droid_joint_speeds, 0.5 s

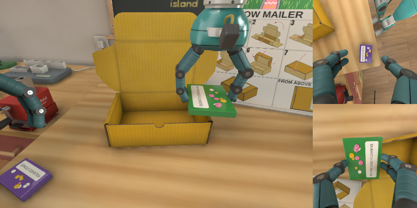R joints 77 43 -56 99 75 -99 -15, 469 -102 122, 0 -1 -100, 12 99 -1, 75, tips 0 -49 145, 12 43 147, -12 43 146. L joints 114 79 -122 123 -73 46 -156, 362 232 104, -10 -23 -97, -90 43 -1, 80, tips 0 49 145, 12 -48 147, -12 -48 147. Torso joints 459. Base. Head 0 32. Camera 196 0 267, 85 0 -53, 0 -100 0

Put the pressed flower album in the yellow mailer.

[0.21, -0.52, -0.13, -0.69, -0.10, 0.11, -0.39, 0.52, 0.000, 0.000, 0.000, 0.000, 0.000, 0.000, 0.000, 0.000, 0.000, 0.00, 0.00, 0.00, 0.00, 0.00, 0.00, 0.00, 0.36, 0.000, 0.000, 0.000, 0.000, 0.000, 0.000, 0.000, 0.000, 0.000, 0.000, 0.000, 0.000, 0.000, 0.00, 0.00]
